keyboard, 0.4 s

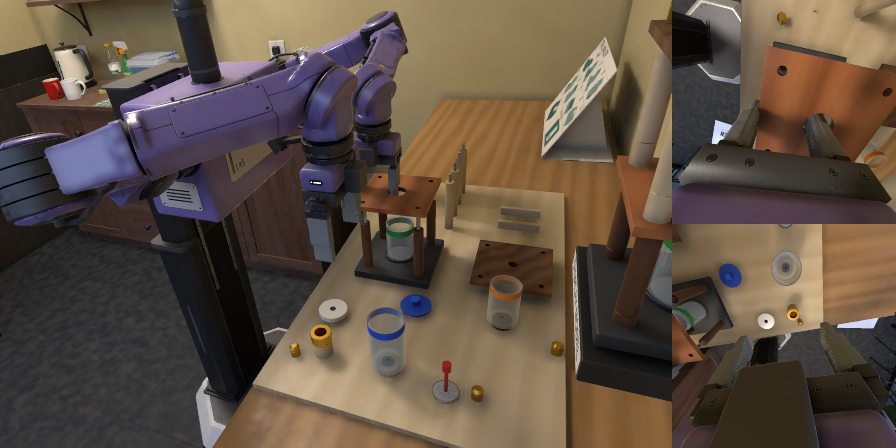R -34 364 558, 0 100 0, -39 0 -92, 94. L 40 442 819, 1 100 0, 92 0 -38, 60. Base. Camera 627, -6 53 85, 99 10 0

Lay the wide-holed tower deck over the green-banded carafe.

L> f9 x10
